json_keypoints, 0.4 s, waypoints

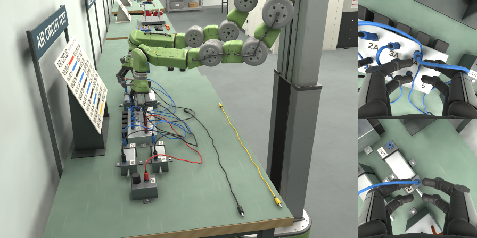R 684 -268 79, 28 34 -90, 82 -58 4, 16, tips 18 -16 131, 18 16 131, -18 16 131, -18 -16 130. L 632 -1 59, 15 5 -99, 34 -94 1, 16, tips 18 16 131, 18 -16 131, -18 -16 131, -18 16 130. Base. Camera 611 1466 709, -10 -89 -44, -99 13 -4
{"right": {"points": [649.5, -308.8, 186.4, 668.7, -257.9, 77.9, 698.4, -278.9, 79.4], "thumb": [18.3, -16.0, 130.9], "index": [18.4, 16.4, 130.6], "middle": [-18.4, 15.9, 130.9], "ring": [-18.4, -15.8, 130.4]}, "left": {"points": [613.9, -6.9, 177.9, 638.1, -18.1, 59.5, 625.7, 15.9, 59.3], "thumb": [18.2, 16.2, 130.8], "index": [18.4, -16.0, 130.9], "middle": [-18.4, -16.2, 130.6], "ring": [-18.4, 16.1, 130.4]}, "base": [0.0, 0.0, 0.000]}

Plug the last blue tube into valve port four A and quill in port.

{"right": {"points": [650.7, -309.4, 185.6, 669.2, -257.8, 77.2, 699.3, -279.2, 78.5], "thumb": [18.1, -15.4, 130.8], "index": [18.4, 17.0, 131.0], "middle": [-18.4, 15.7, 131.1], "ring": [-18.4, -16.5, 130.7]}, "left": {"points": [608.1, -8.3, 172.9, 651.2, -12.2, 59.4, 638.5, 22.7, 59.5], "index": [18.4, -15.9, 130.9], "middle": [-18.4, -15.9, 130.2], "ring": [-18.4, 16.3, 130.5]}, "base": [-0.7, 0.8, 0.000]}
